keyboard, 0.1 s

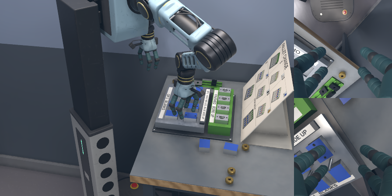R 122 849 1202, -1 100 -1, -72 -1 -69, 51, tips 18 -34 131, 19 34 131, -19 34 131, -19 -34 131. L -16 818 1536, 0 100 0, -45 0 89, 52, tips 19 34 131, 19 -34 131, -19 -34 131, -19 34 131. Base. Camera 922, -2 55 84, 100 3 0

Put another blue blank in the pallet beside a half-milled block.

R> d15 f10 s19 e11 L> x1
